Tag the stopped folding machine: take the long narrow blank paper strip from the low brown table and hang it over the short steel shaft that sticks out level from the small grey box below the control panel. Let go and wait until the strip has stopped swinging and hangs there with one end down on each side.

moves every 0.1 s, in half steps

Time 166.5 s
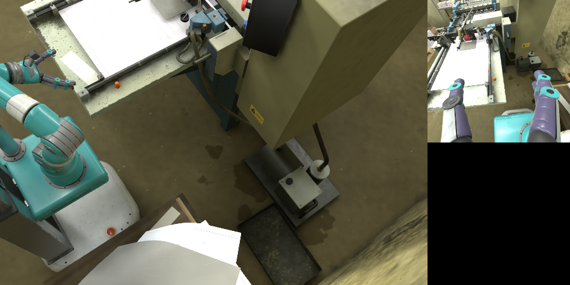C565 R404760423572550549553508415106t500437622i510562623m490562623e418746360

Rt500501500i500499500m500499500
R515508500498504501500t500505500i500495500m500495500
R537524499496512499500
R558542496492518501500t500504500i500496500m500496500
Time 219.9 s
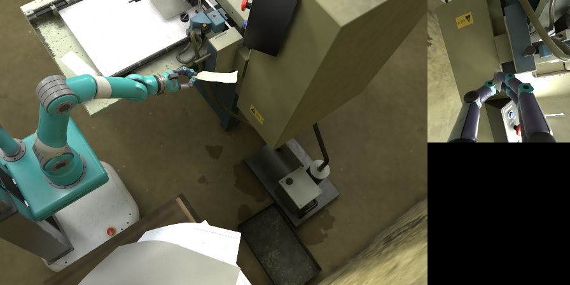C565 R503800446581535546456485589000t500497623i510503624m490504624e411743390

R507504502478492469500
R509504501478494469500
R509506501478494469500
R509504501478494469500
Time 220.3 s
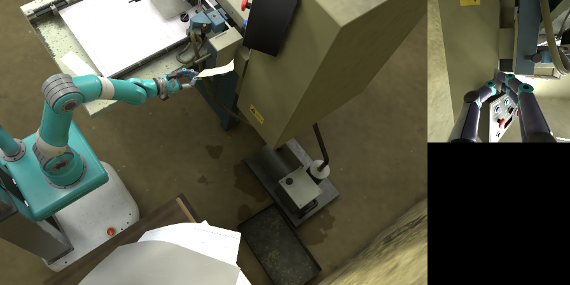C565 R504801447586524546451509587000t500497623i510503624m490504624e414745393

R509504501478496469500
R509502501478496469500
R507502502476496470500
R507502502476496470500
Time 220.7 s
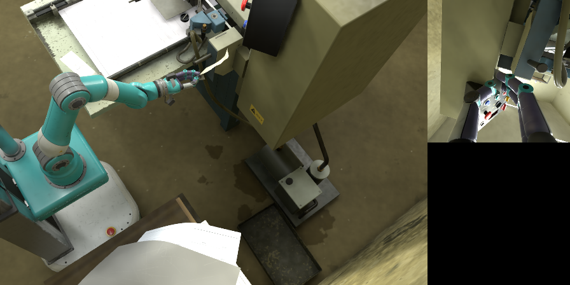C565 R506801447588513545453534581000t500497623i510502624m490504624e418747395

R507504502478498469500
R509504503478498469500
R508504504476498470500
R506504505476498470500
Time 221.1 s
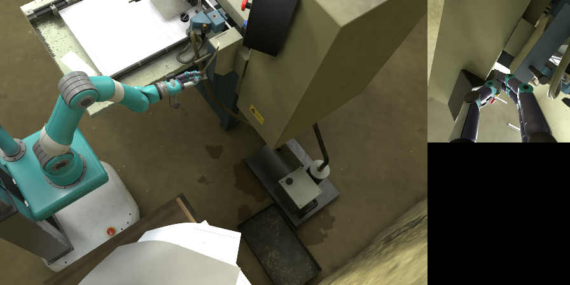C565 R508802448589502546461557573000t500498623i510502624m490505624e423750398

R506504505478498469500
R506506506478498469500
R506506506481500473500
R504504505484500476500
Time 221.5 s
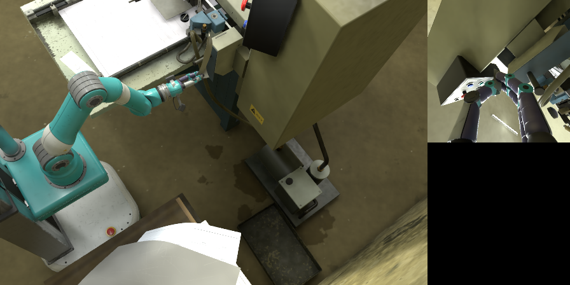C565 R509803449588491547474574562000t500498623i510502623m490505624e428754401

R501504504488500483500
R501504504491498486500
hold
R501502502497500497500
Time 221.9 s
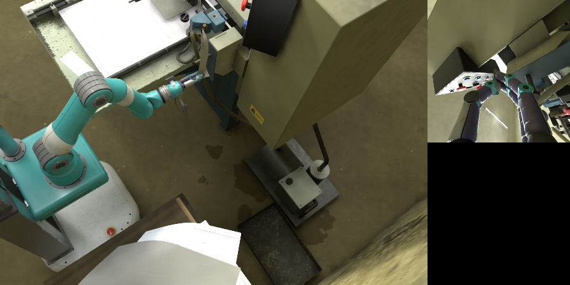C565 R509803450586485549482580557000t500498623i510502623m490505624e431756403

hold
R500500500500500500500
hold
hold
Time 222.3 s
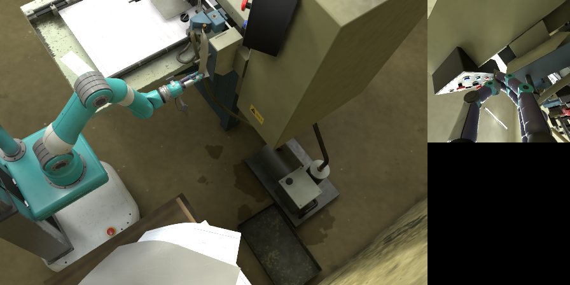C565 R509803450586485548482581556000t500498623i510502623m490505624e431756403

hold
hold
hold
R503500501494500494500
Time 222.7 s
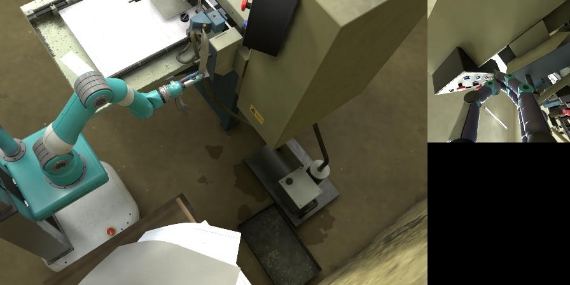C565 R509803450586485548482581556000t500498623i510502623m490505624e431756403

R504500501489500485500
R507502502484500478500
R509504501481498473500
R511504501478498471500
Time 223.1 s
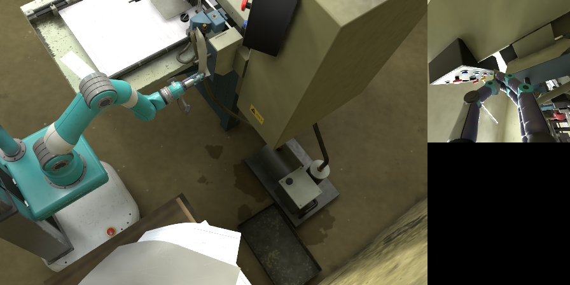C565 R510803450583478551494588547000t500498623i510502623m490505624e434759404

R511504501478500469500
R509504503477500467500
R509504503477498467500
R511504503478498469500
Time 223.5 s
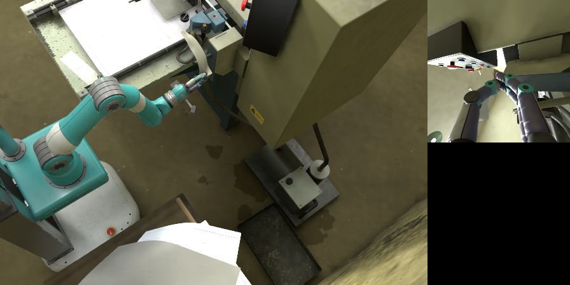C565 R512804451577469556514594532000t500498623i510502623m490505624e440764404

R511506503478498469500
R511508503475498468500
R511508503475498468500
R511508503476498470500
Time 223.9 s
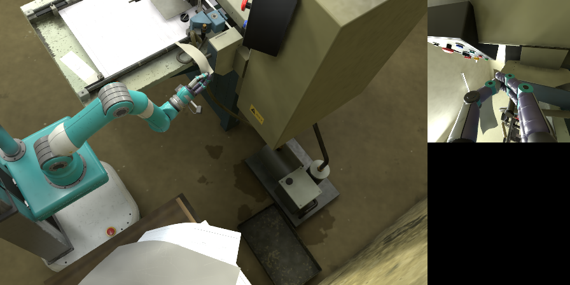C565 R515805451569463562535592517000t500498623i510502623m490505624e446769402

R511510503476498470500
R511512503476498472500
R509512503477498474500
R508512504481498479500
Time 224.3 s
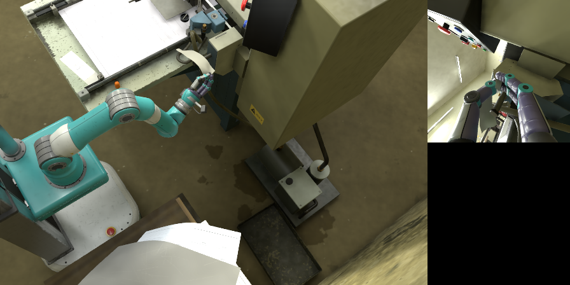C565 R517808452560461570553585502000t500498623i510502623m490505624e450774400

R507510502484498482500
R506508500488500487500
R504506501491500492500
R503506501
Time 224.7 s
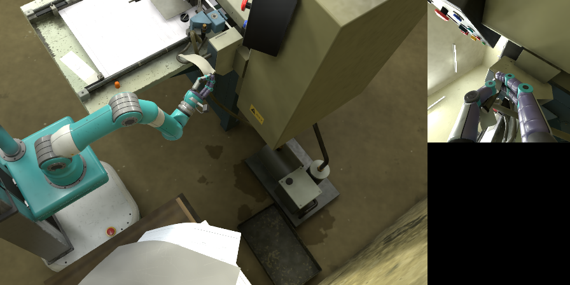C565 R518809453556462573561579495000t500498623i510502623m490505624e452776399

hold
hold
hold
hold
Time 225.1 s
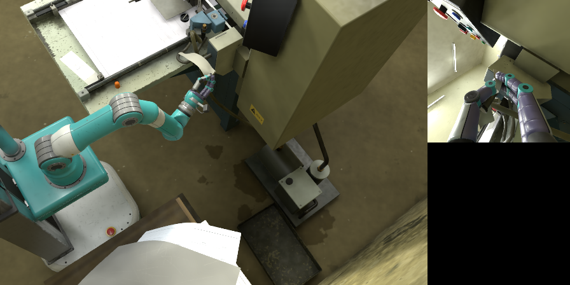C565 R518810453556462574561579495000t500498623i510502623m490505624e452776399

hold
hold
R501500497
R501500497503502503500t500505497i500497498m500494497
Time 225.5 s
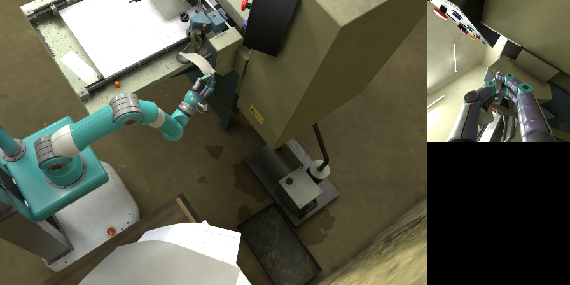C565 R518810453556462574561579495000t500498623i510502623m490505624e452776399

R501500497507502510500t500493499i500507499m500505499
R500500500510504518500t500483500i500516500m500513499
R498500501512504524500t500481500i500518500m500515499
R498500501515506529500t500485500i500515500m500513500
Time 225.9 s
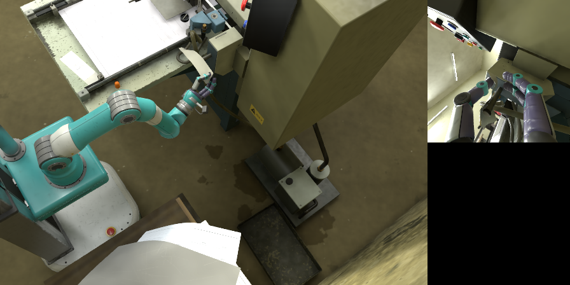C565 R518810452563465569549587500018t500483622i510515623m490516623e450775400

R499504503518506530500t500493500i500507500m500507500
R499506503519504532500t500498500m500502500
R499506503517502532500
R498506501516502531500
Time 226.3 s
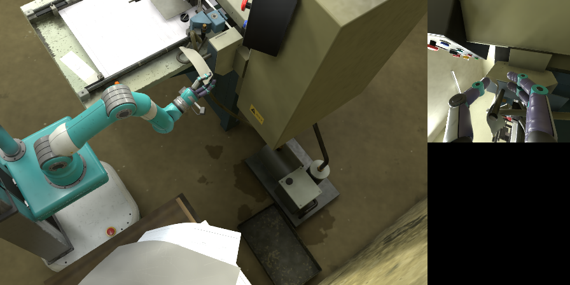C565 R518811453572472563528595510027t500479622i510520623m490520623e447771402

R499504503515502527500
R499502503512502524500
R500500500508500518500
R498500501506500511500
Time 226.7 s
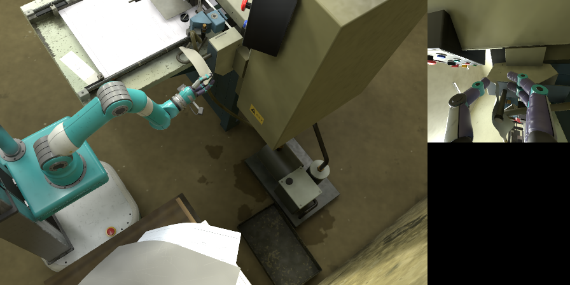C565 R518812453576478561514597518026t500479622i510520623m490520623e444768403

R500500500504500505500
R500500500501500502500
hold
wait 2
R501498502t500492500i500509500m500509500
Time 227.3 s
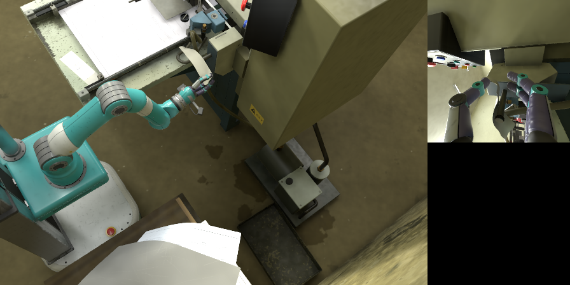C565 R518812453576479561513598518027t500479622i510520623m490520623e444768403

Rt500490500i500510500m500510500
R499498503
R498496501t500496500
R498496501
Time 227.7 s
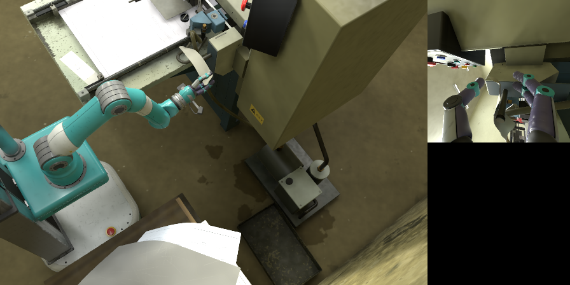C565 R518811453576479561513597518045t500470622i510529623m490529623e443767403

R499496503
R499498503
hold
hold
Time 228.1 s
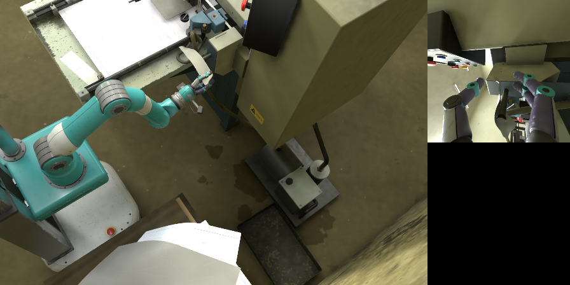C565 R517811453576479561513597518045t500470622i510530623m490530623e443767403

R500500500
hold
hold
hold
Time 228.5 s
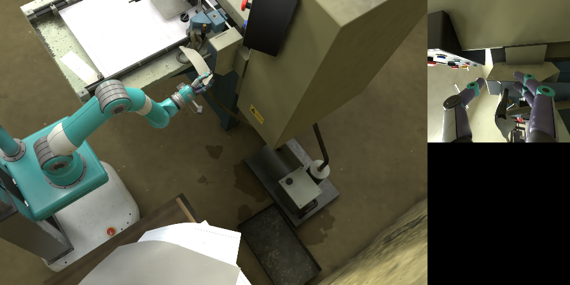C565 R517811454576479561513597518046t500470622i510530623m490530623e443767403

hold
hold
R489500491501500502500
R476502483503500503500
R462502474506500506500
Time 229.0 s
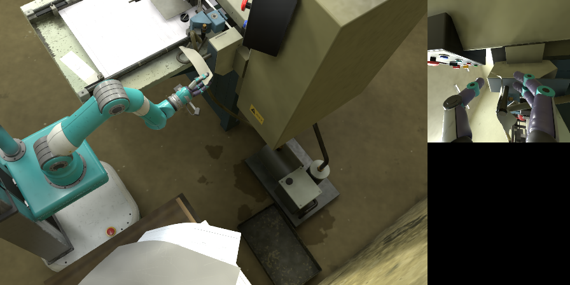C565 R514811451577479561511597520046t500470622i510530623m490530623e442766403

R455500472509500510500
R452494475516498516500
R454488481521498521500
R463484489525498526500
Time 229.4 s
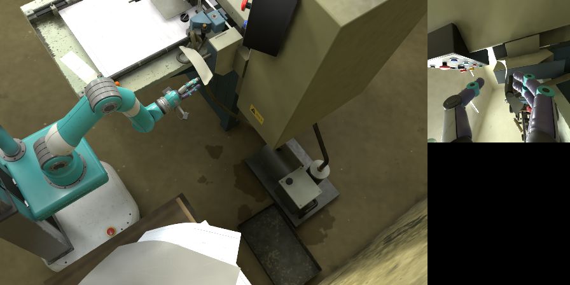C565 R504810446579482559499595531046t500470622i510530623m490530623e437760401

R469480495527500527500
R478478503527498527500
R483476507527498527500
R489474512528498529500
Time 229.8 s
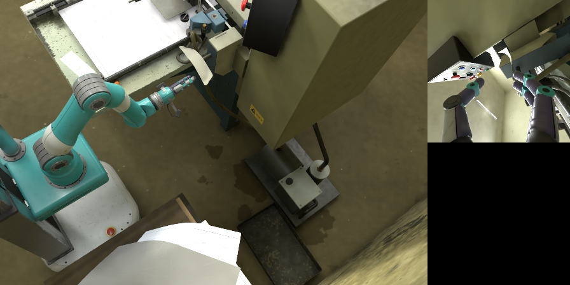C565 R500805447581486556480585549046t500470622i510530623m490530623e430755400

R490474514528500529500
R492476515526498529500
R495476516526498529500
R497476518528498529500
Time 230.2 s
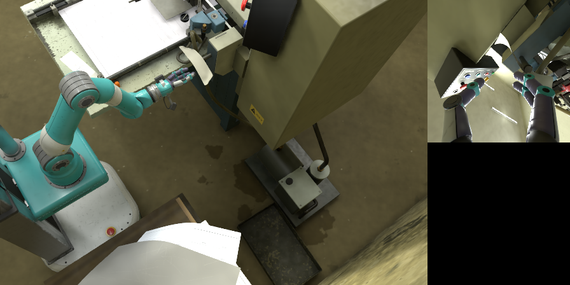C565 R499800450583493555464568564046t500470622i510530623m490530623e423750398

R498478520527500527500
R498480521526498528500
R501482523526498529500
R504484526526498529500
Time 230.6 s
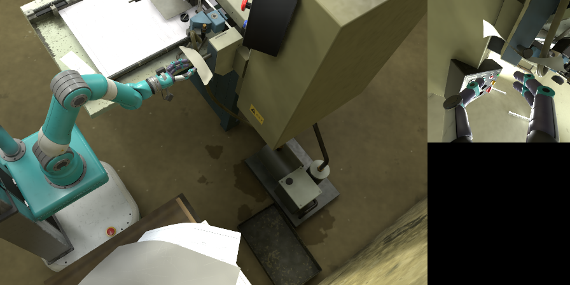C565 R499796455583499555451545575046t500470622i510530623m490530623e418747397

R505488530528498529500
R510490530527500527500
R513494534526500528500
R515498533522498524500
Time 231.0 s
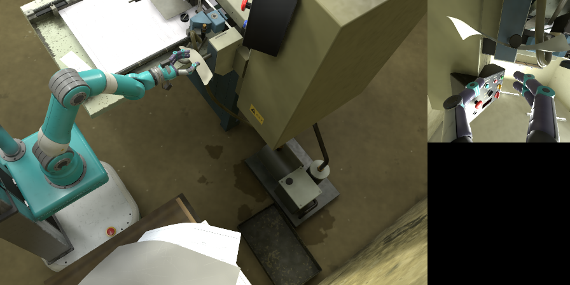C565 R501795461583505556445520581046t500470622i510530623m490530623e417747398

R514502531522498522500
R513508527519498519500
R512512524516498516500
R510516518509500510500
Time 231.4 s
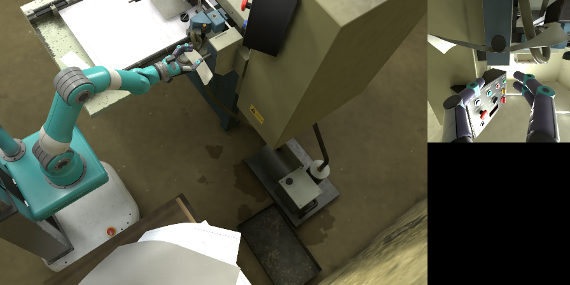C565 R504797467581508557442502582046t500470622i510530623m490530623e419749401

R508518512504500507500
R506512506
hold
hold
hold
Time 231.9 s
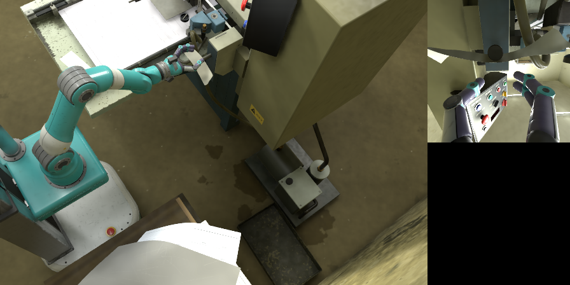C565 R505799468581509558442500582046t500470622i510530623m490530623e421750403

R499510498502500499500t500505500i500495500m500495500
R499520498
R501528497t500505500i500495500
R501532497i500498500m500498500
